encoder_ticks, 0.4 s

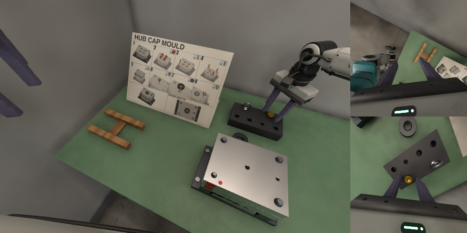R joints 90 37 -106 56 -81 77 -103, 593 -338 56, 0 0 -100, 86 51 0, 51. L joints 148 69 -117 116 120 -107 -27, 330 329 330, 0 0 -100, 96 28 0, 77. Torso joints 363. Base. Head 7 50. Camera 146 9 527, 63 7 -77, 12 -99 0
3072,2467,839,2687,1130,2920,879,51,3737,2838,722,3373,3415,830,1742,77,363,0,0,2048,2124,2622

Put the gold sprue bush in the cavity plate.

3069,2465,836,2690,1125,2916,885,11,3737,2839,722,3373,3415,830,1742,77,363,0,0,2048,2122,2622
